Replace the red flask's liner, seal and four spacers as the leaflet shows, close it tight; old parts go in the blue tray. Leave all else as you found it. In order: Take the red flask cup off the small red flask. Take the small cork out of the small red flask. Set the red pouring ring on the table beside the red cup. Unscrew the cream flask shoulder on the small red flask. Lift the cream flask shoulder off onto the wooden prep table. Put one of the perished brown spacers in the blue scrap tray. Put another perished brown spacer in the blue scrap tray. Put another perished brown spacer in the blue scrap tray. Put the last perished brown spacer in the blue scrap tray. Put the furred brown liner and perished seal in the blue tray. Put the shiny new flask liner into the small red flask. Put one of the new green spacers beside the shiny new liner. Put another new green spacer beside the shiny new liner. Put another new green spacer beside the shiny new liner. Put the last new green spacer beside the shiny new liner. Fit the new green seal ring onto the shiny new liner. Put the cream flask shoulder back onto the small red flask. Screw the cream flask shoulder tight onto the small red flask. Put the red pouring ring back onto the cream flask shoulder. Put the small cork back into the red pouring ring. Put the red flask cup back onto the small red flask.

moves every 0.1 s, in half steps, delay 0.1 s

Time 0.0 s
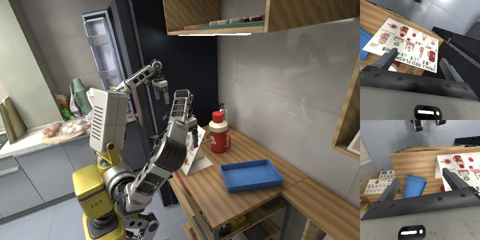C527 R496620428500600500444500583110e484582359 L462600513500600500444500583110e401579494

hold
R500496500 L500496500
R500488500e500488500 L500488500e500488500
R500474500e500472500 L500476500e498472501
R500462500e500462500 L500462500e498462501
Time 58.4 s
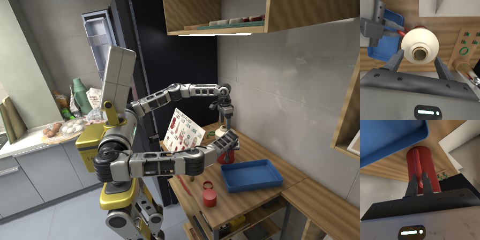C527 R550668467506579561400500510013e499610381 L551641488500600500480500598080e483587512

L500526500
L500518500
hold
hold
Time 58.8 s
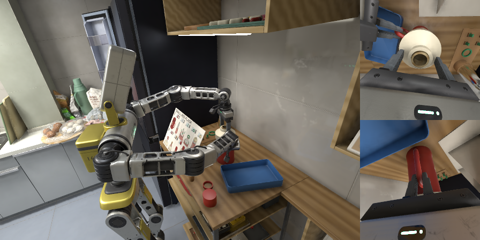C527 R550668467506579561400500510013e499610381 L551645488500600500480500598080e483589512

L500500500500500500460
L500500500500500500460
L500500500500500500460
L500500500500500500460
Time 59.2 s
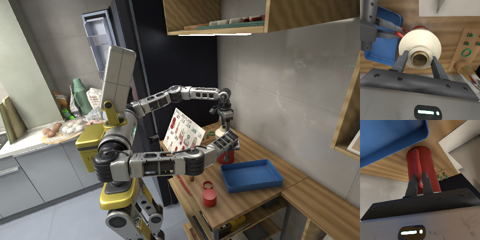C527 R550668467506579561400500510013e499610381 L551645488500600500480500598058e483589512

L500500500500500500490
L500500500500500500490
L500500500500500500490
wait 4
L500500500500468500500
L500498500500434500500
L500498500500410500500e501490496
L500498500500396500500
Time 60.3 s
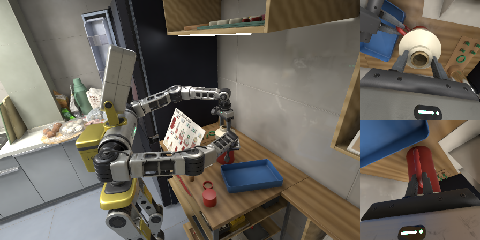C527 R550668467506579561400500509013e499610381 L551645488500600500450500587058e483588512

L500498500500392500500
L500498500500392500500
L500498500500392500500
L500498500500392500500
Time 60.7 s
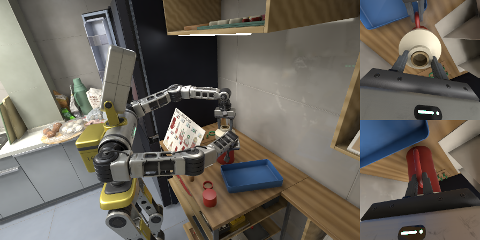C527 R550668467506579561400500510013e499610381 L551645488500600500403500522058e483587511

L500498500500392500500
L500498500500392500500e499490496
L500498500500392500500
L500498500499392498500
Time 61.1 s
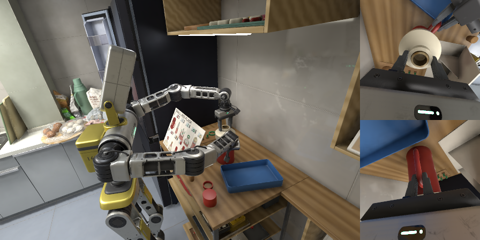C527 R550668467506579561400500510013e499610381 L552645488500600500424500435058e483586510

L500498500499392498500
L500498500500392500500
L500498500500392500500e498488494
L500498500500392500500
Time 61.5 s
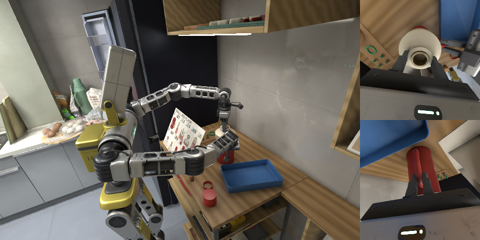C527 R550668467506579561400500510013e499610381 L552644488500600500486500401058e483584510

L499498498500392500500
L499498498500392500500
L499498498500392500500
L499498498500392500500
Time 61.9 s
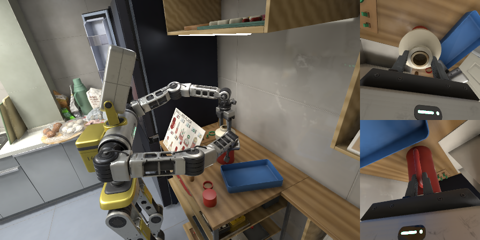C527 R550668467506579561400500510013e499610381 L552644488500600500563500423058e483583509

L499498498500392500500
L500500500500392500500
L500500500500392500500
L500498500500392500500
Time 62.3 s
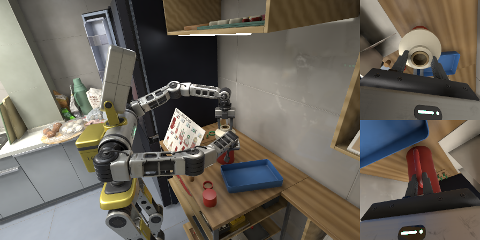C527 R550668467506579561400500510013e499610381 L552644488500600500600500494058e483581508

L499498498500392500500
L499498498500396500500
L500500500500416500500
L500500500500442500500
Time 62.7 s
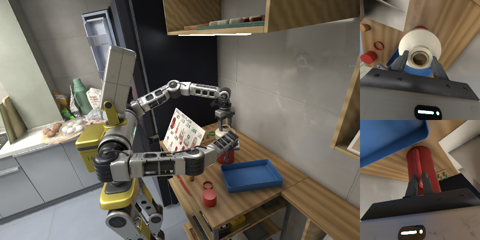C527 R550668467506579561400500510013e499610381 L551644488500600500570500572058e483580508

L500500500500470500500
hold
hold
L499500498500500500515
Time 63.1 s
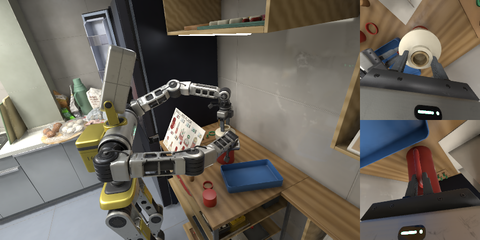C527 R550668467506579561400500510013e499610381 L551644488500600500560500580058e483580507

hold
L500500500
hold
L501500502500506500500
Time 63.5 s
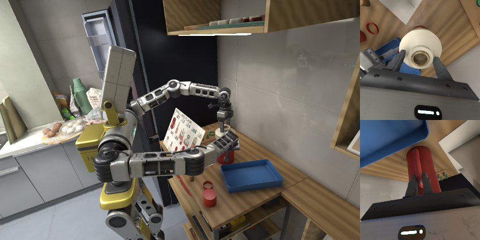C527 R550668467506579561400500510013e499610381 L551644488500600500560500580073e483580507

L500500500500532500500
L500500500500562500500
L500500500500584500500
L500500500500598500500
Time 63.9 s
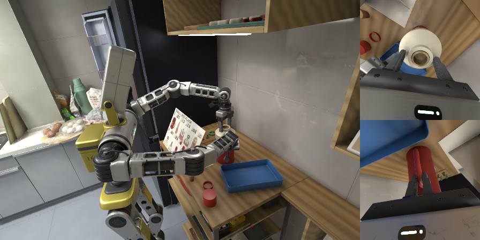C527 R550668467506579561400500510013e499610381 L552644488500600500583500556073e483581508

L500500500500606500500
L501500502500606500500
L501500502500606500500
L498500501502606499500
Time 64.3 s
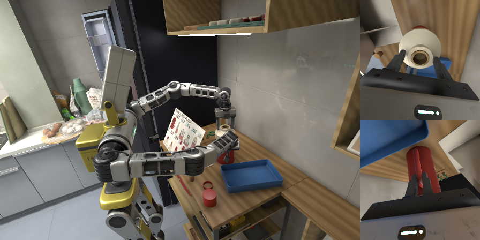C527 R550668467506579561400500510013e499610381 L552644488500600500598500481073e483583509

L500500500499606498500
L500500500500606500500
L500500500500606500500
L499500498500606500500
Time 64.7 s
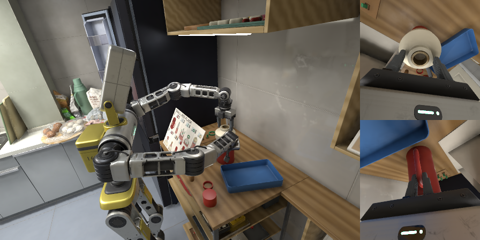C527 R550668467506579561400500510013e499610381 L551644488500600500544500410073e483585510

L500502500500606500500
L500502500500606500500
L500500500500606500500
L500500500500606500500e499496498
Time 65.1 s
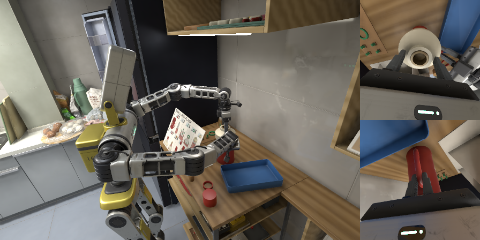C527 R550668467506579561400500510013e499610381 L551644488500600500475500403073e483586511

L500500500500606500500
L500498500500606500500
L500500500500606500500
L500500500500606500500
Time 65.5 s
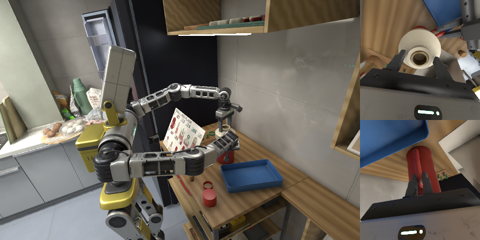C527 R550668467506579561400500510013e499610381 L551644488500600500413500451073e483587511

L500500500500608500500
L500500500500608500500
L500500500500606500500
L500500500500606500500
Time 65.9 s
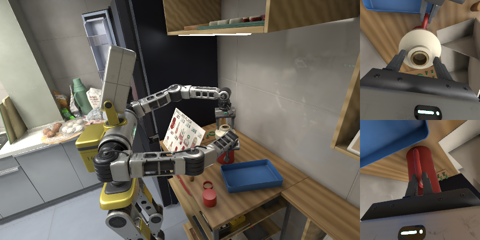C527 R550668467506579561400500510013e499610381 L551644488500600500405500531073e483588512

L500500500500606500500
L500500500500606500500
L500500500500606500500
L500500500500602500500
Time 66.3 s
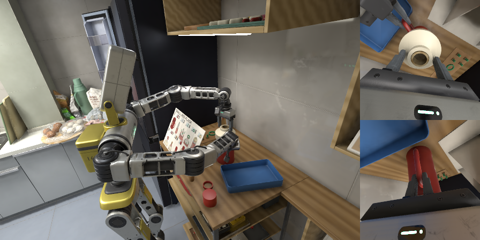C527 R550668467506579561400500510013e499610381 L551644488500600500457500590073e483589512

L500500500500582500500
L500500500500558500500
L500500500500530500500
hold
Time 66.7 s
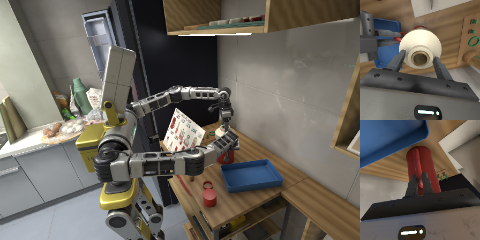C527 R550668467506579561400500510013e499610381 L551644488500600500510500599073e483590512

hold
L500502500500500500460
L500500500500500500460
L500500500500500500460
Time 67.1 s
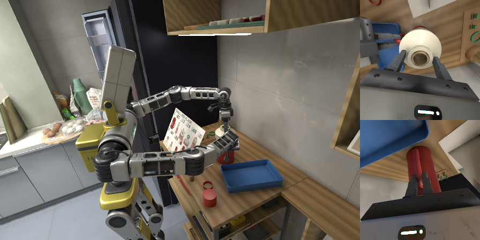C527 R550668467506579561400500510013e499610381 L551644488500600500512500599058e483590512

L500500500500500500490
L500500500500494500490
L500500500500466500490
L500500500500434500500e499490498
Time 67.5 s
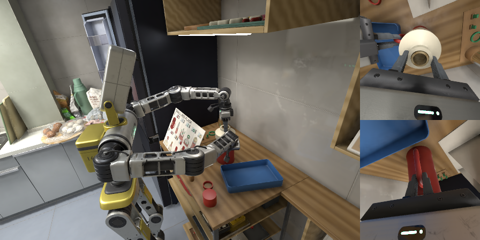C527 R550668467506579561400500510013e499610381 L551644488500600500506500600058e483590512

L500500500500408500500
L500500500500392500500
L500500500500386500500
L500500500500386500500
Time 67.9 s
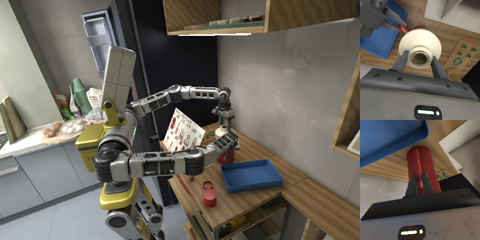C527 R550668467506579561400500510013e499610381 L551644488500600500438500579058e483588512

L500500500500386500500
L500500500500386500500
L500500500498386501500
L500500500498384501500
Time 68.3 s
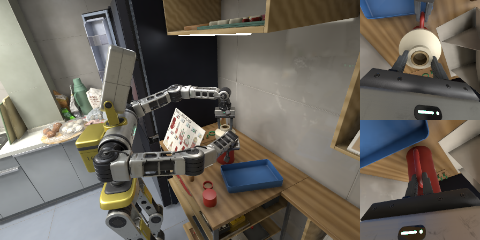C527 R550668467506579561400500510013e499610381 L551644488500600500400500504058e483588512

L500500500500384500500e499490496
L500500500500386500500
L500500500498386501500
L500500500498386501500
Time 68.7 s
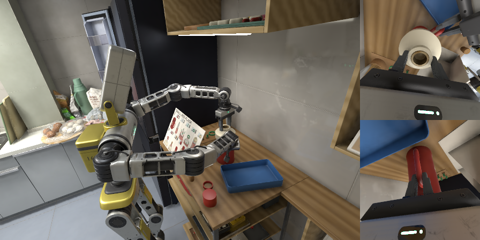C527 R550668467506579561400500510013e499610381 L552644488500600500442500418058e483586511

L499500498498386501500
L499500498498384501500
L499500498498384501500e497488497
L500500500498386501500
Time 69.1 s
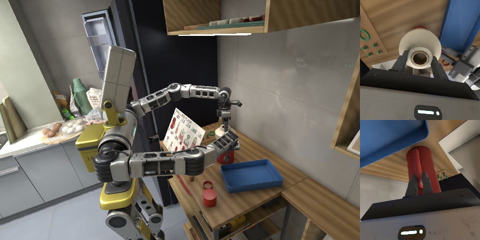C527 R550668467506579561400500510013e499610381 L551644488500600500515500401058e483584510

L499500498499386498500
L499500498499386498500
L500500500498386499500
L500500500498386499500
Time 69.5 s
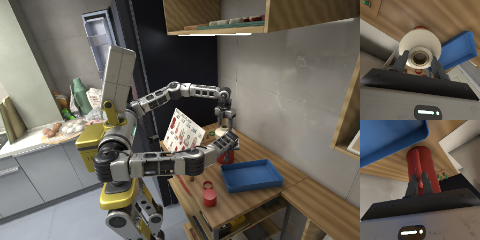C527 R549668467506579561400500510013e499610381 L551643488500600500586500448058e483583509

L500500500500386500500
L501500498500386500500
L500500500499384498500
L500500500499390498500e497486497
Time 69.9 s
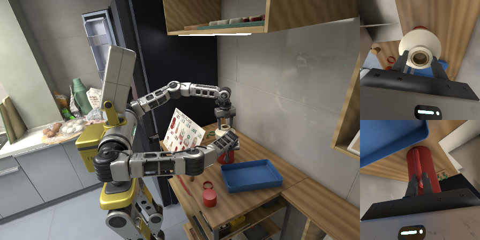C527 R550668467506579561400500510013e499610381 L551643488500600500594500533058e483581509

L500500500500414500500
L502500499500440500500
L500500500500468500500
hold
